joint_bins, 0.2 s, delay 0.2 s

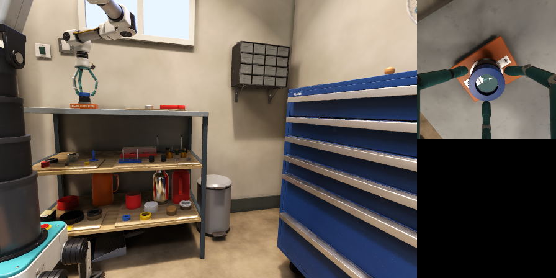R joints 87 19 -95 85 87 -84 -152, 633 -17 937, 0 0 -100, -79 -62 0, 71, tips 0 -42 199, 36 21 199, -37 21 199. Torso joints 408. Base. Camera -746 -520 849, 98 -18 -13, -18 -98 3

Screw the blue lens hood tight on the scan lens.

128 128 129 127 129 128 136 61 128 131 128 125 126 128 132 125 128 128 128 128 128
